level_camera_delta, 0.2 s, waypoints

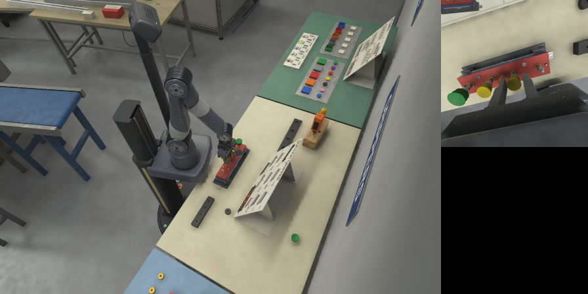R -69 1239 824, 0 100 0, -49 -1 -87, 35. Base. Camera 1356, -7 81 59, 100 9 0

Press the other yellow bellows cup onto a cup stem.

R500499500500500500506 B500500500
